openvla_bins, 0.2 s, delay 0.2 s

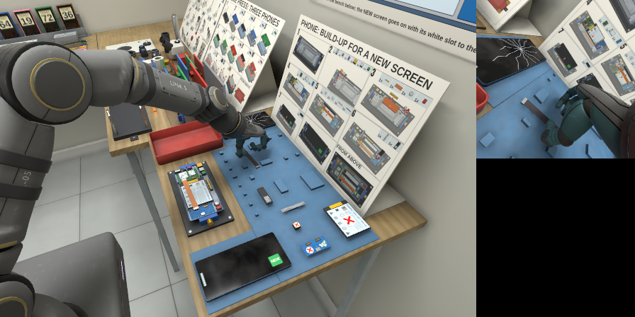R 38 -13 759, 6 75 66, 90 -32 28, 16, tips 14 19 90, 14 60 92, 6 37 62. Base. Camera 508, -5 -75 -66

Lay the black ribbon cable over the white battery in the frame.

127 128 128 128 128 128 53 128 128 128 128 128 128 128 128 128 128 128 128
